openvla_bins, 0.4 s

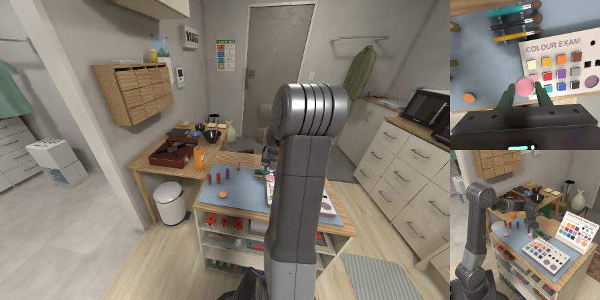R 226 132 752, -1 85 53, 96 15 -23, 42. Base. Camera 639, 0 -85 -52

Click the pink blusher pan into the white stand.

196 160 107 128 144 136 74 128 128 128
